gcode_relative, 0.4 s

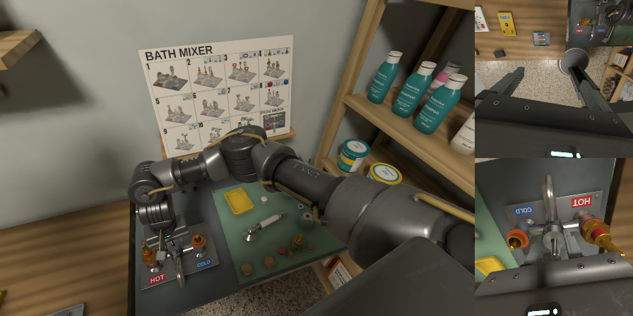R 489 -5 98, 0 0 -100, 7 100 0, 37. L 400 270 531, 0 0 -100, -39 -92 0, 110. Base. Head -27 43. Camera 124 -39 768, 65 -33 -69, -46 -89 0

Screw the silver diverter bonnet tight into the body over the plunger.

T1 G91 G1 X0.0 Y0.0 Z0.0 A0.0 B0.0 C0.2 S52.0
